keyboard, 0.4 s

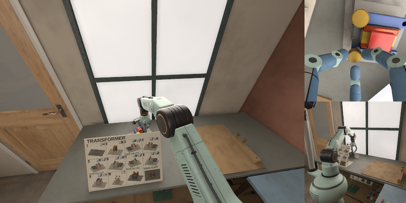R -56 613 569, 0 100 -1, -14 1 99, 26, tips 0 -21 147, 18 10 146, -18 10 146. Base. Camera 734, 0 53 85, 100 0 0

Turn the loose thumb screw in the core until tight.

> q47
